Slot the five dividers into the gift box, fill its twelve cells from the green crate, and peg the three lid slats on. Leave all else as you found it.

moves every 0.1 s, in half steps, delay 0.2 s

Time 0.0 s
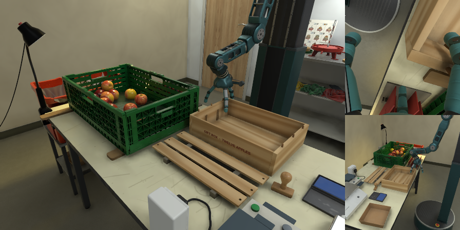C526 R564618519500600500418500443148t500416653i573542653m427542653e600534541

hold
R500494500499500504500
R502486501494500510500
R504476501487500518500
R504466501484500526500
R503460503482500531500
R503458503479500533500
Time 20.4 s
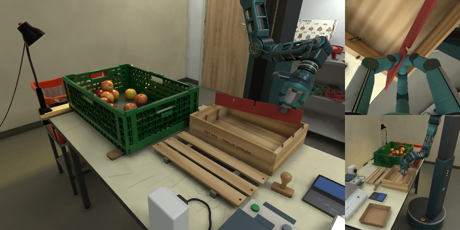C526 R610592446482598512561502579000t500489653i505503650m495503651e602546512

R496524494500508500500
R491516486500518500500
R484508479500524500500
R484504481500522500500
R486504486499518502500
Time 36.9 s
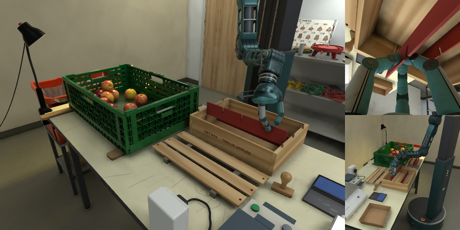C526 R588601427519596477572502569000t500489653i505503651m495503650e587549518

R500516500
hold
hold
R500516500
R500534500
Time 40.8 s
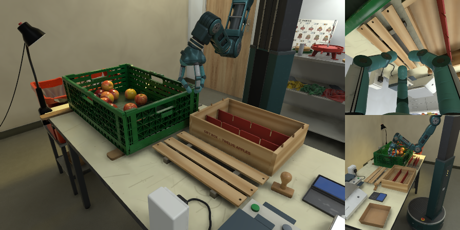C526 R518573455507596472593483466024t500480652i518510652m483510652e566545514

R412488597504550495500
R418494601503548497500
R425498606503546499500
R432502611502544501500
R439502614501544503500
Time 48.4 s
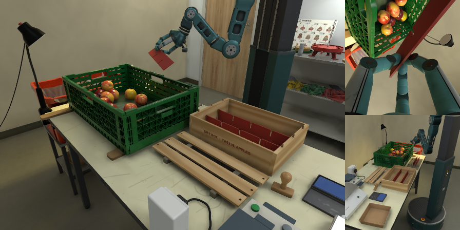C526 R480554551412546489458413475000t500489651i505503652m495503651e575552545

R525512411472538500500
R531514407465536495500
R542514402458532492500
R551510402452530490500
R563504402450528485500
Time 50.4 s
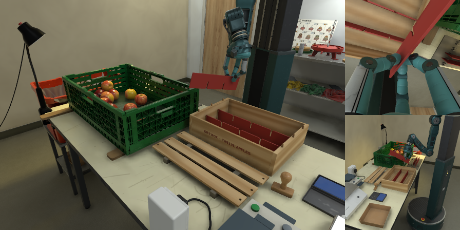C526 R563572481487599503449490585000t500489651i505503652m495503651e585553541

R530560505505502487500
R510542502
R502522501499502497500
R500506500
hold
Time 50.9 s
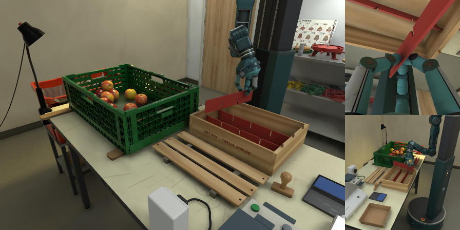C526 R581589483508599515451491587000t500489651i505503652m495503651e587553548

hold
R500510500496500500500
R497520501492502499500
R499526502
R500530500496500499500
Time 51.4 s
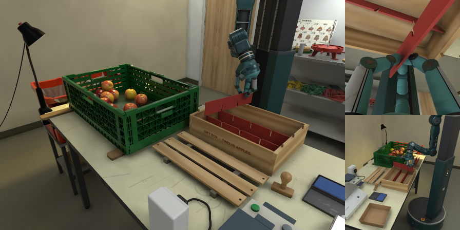C526 R581591483508599513452492587000t500489651i505503652m495503651e588553550

R499528502498496499500
R496524505500492500500
R491516512499482502500
R487510517499472502500
R487508518500472500500
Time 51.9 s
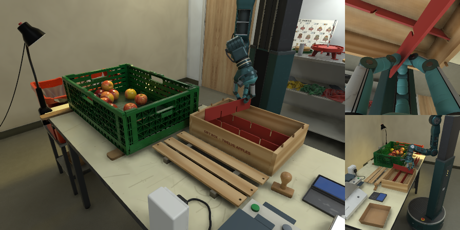C526 R580598484509599511448495585000t500489651i505503652m495503651e589553553

R489508513500478500500
R493516506500488500500
R497526503
R497538501502498501500
R498546499
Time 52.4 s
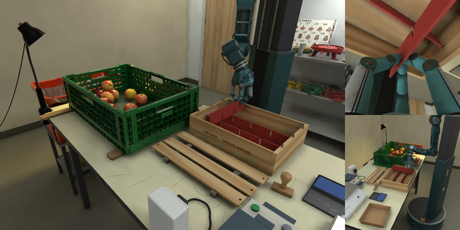C526 R578602487507599512433495574000t500489651i505503651m495503651e590553552

R499552497500500500500
R501566498i466480465m534481466
R501560498
R500550500
R502536501
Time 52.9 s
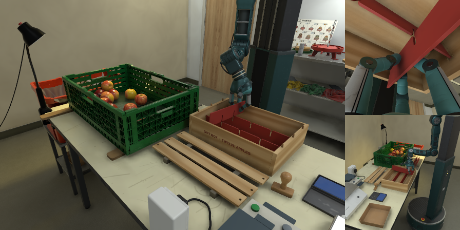C526 R577612487507599512432496573000t500489651i505503651m495503650e590553552

hold
hold
R502510501t500529480i466480466m533481467
R501502496t500522486i475485477m525486478
R501502496t500506496i494496493m506497494
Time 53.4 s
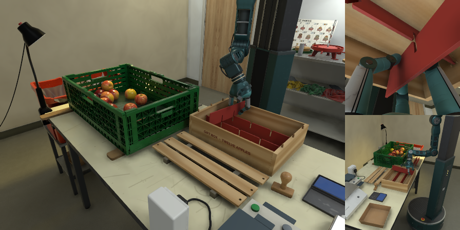C526 R577615487507599512432496574000t500489651i505503651m495503651e590553552

R501500498t500494501i509505501m491505501
R501486498t500493502i511506502m490506502
R501468498t500493502i510506503m490506503
R501446498t500497501
R496428499500500500500i502501500m498501501
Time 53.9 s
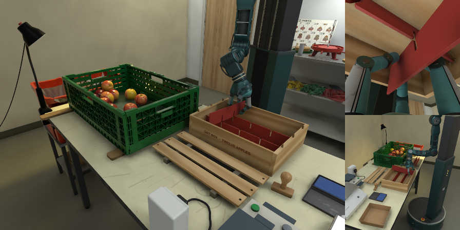C526 R577614487507599513432495573011t500484652i511506651m489506651e590553552

R480432484497500501500
R462448466497500503500
R445470449495500502500
R434488438492502503500
R429496434492500503500
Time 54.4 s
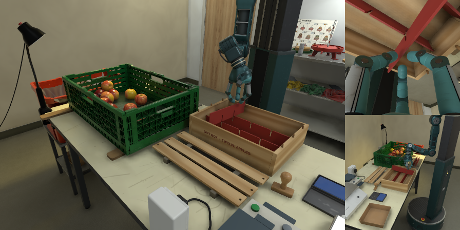C526 R573597483505599510432496573021t500481653i516509652m484509653e588553547

R429496434492500503500
R432494437492500505500
R438496444492500505500
R454506459494500504500
R470518473
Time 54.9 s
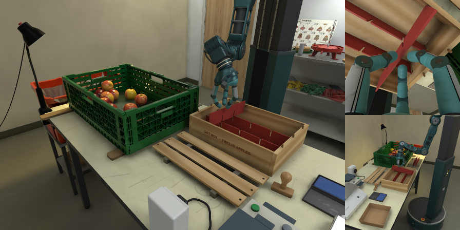C526 R552595463502600503433499574021t500481653i516509652m484509653e577552530

R486526486497500503500
R497526497
R501516503
hold
hold
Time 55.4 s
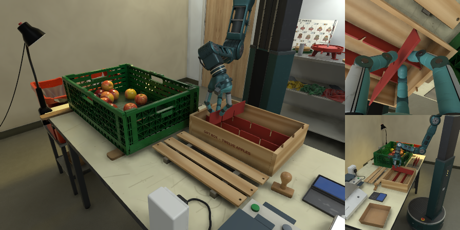C526 R546600458500600500433500574021t500481653i516509652m484509653e572550525

Rt500504499i498499500m503498499
Rt500506499i496498500m505497499
Rm505497500
Rt500504500i496498500m504498500
Rt500504500i496498500m504498500
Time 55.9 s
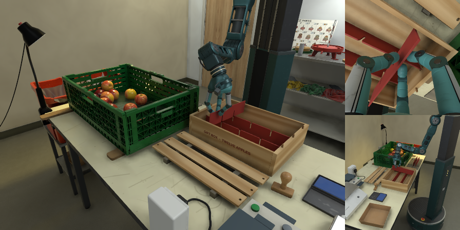C526 R546601458500600500433500574014t500485652i514508652m487507652e573550525

Ri496498500m505497500
Rt500499500i495497500m500500499
R500502500i495497500m500500499
Rt500508496i492496495m509495495
Rt500522488i479488483m524486483
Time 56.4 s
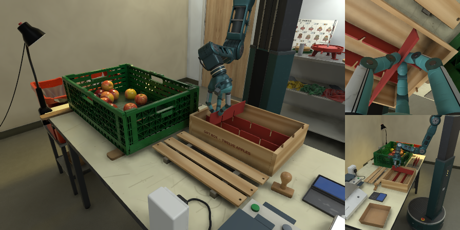C526 R546601458500600500433500574007t500487653i509505653m490506653e573550525

Rt500531479i469482470m534480470
Rt500533476i468481467m534480467
Ri467481467m533480468
R500504500t500531478m534480466
R501512498
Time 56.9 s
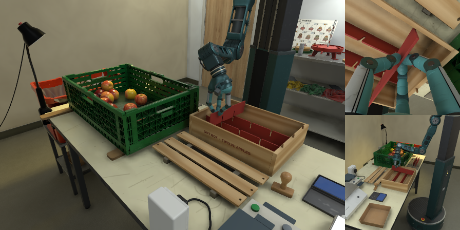C526 R546601458500600500433500574000t500489652i505503650m495503650e573550525

R500518500
R500522500
R500524500
R500524500
R500522500
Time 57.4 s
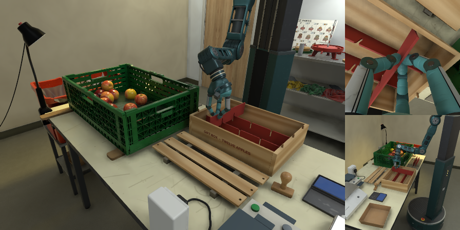C526 R546605458500600500433500574000t500489652i505503650m495503650e573550525

R500522500
R500524500
R500524500500500500500
R500522500
R498522499
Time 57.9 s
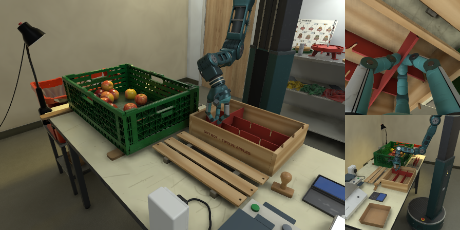C526 R546611458500600500433500574000t500489652i505503650m495503650e573550525

R498520499
R500514500
R500508500
hold
hold
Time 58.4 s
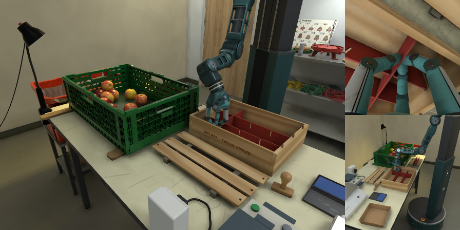C526 R546617458500600500433500574000t500489652i505503650m495503650e572550524

R500500500
hold
hold
hold
Rt500520488i478487482m523487482
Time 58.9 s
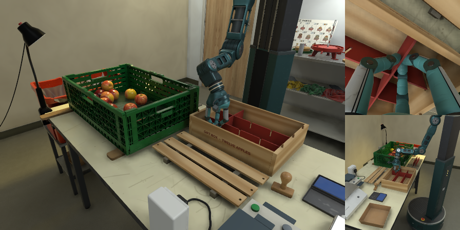C526 R546617458500600500433500574000t500489652i505503650m495503650e572550524

Rt500504499i496498498m504497498
Rt500499500i501501500m499501500
Rt500499500i502501500m498501500
Rt500499499i502501499m498501499
hold
R501496498t500497499i502501500m497502500
R503482499t500492500i509505501m491505501
R503462499m490506502
R500438500t500497501i506504502m493504502
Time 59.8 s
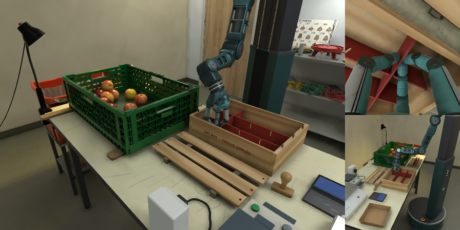C526 R546617458500600500433500574006t500485652i508505650m492505650e572550524

R497416503500502500500i503502501
R489398513501510498500
R477390527503518499500
R462394543503528499500
R449406560503538499500
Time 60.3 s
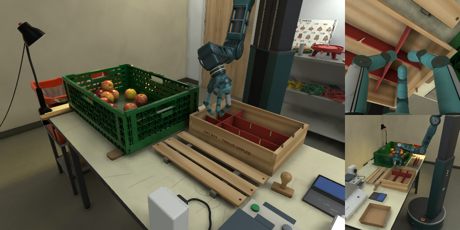C526 R545597459500600500435500576024t500479653i517510652m482510652e572550525

R441420571503544499500
R436436583502548501500
R432458594499550502500
R433480603499552502500
R437494609500552500500
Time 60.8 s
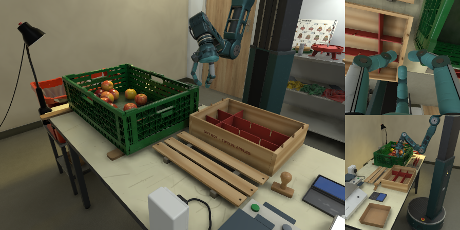C526 R533575474500600500461500592024t500479653i517510652m482510653e568550529

R444502613500552500500
R452506619499554502500
R461510620499554502500
R467518620500552500500
R474532618503552499500
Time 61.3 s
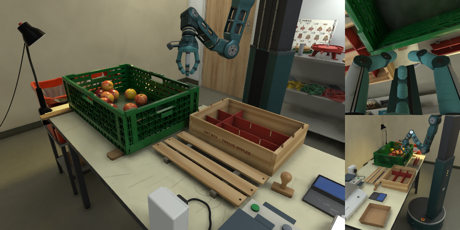C526 R517571503500600498509502600024t500479653i517510652m482510653e571552539

R480548614504552500500
R486562608504550500500
R492574600504546500500
R495586581504538500500
R498592549503524499500
